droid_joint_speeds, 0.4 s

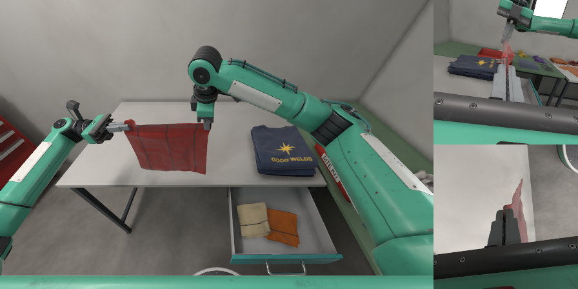R joints 84 12 -68 96 76 -107 -10, 571 36 1125, 17 3 -99, -99 2 -17, 2. L joints 28 53 -17 89 149 -79 104, 570 314 1122, 1 -100 9, -100 -1 1, 2. Torso joints 676. Base. Head 0 45. Camera 137 3 1469, 70 0 -71, 0 -100 0

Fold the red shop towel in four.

[0.08, 0.00, -0.09, -0.05, 0.12, 0.01, -0.05, 1.00, -0.08, -0.07, 0.09, 0.00, -0.04, -0.03, 0.01, 0.98, 0.001, 0.000, 0.000, 0.000, 0.00, 0.00]
